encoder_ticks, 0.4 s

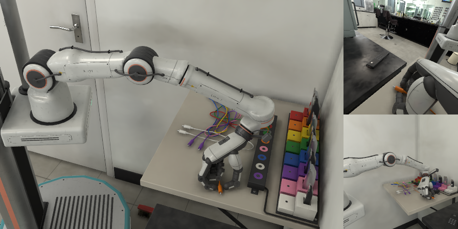R joints 17 73 39 -73 125 132, 641 -339 -2, 0 -42 -91, -100 1 0, 9, tips 25 45 154, 25 89 156, 8 61 105, -14 57 94, -30 55 85. Torso joints 525. Base. Camera 392 -1119 919, 8 79 -61, 100 -9 2
2237,2874,2494,1212,3468,3547,9,25,45,154,25,89,156,8,61,105,-14,57,94,-30,55,85,525,0,0,2048

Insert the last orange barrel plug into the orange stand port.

2236,2878,2492,1209,3466,3553,3,24,49,154,25,85,156,8,61,106,-14,57,93,-30,55,85,525,0,0,2048
